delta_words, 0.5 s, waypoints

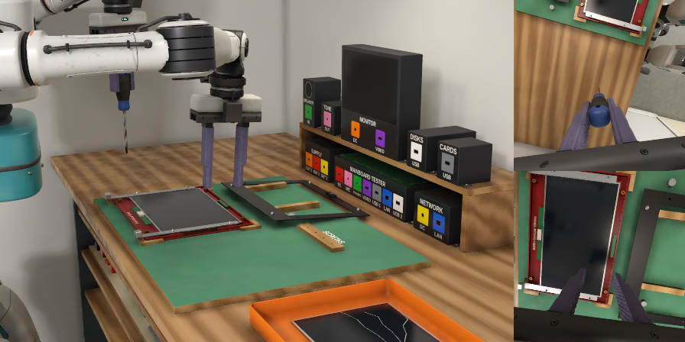R -73 405 1473, -7 100 -3, 92 8 38, 52. L -314 265 1806, 0 100 0, -70 0 -71, 31. Base. Camera 489, 0 25 97, 100 2 0

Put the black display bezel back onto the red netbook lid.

R right 60 up 8 away 58 tipleft 1 L right 0 tipaway 0 close 31 B500500500
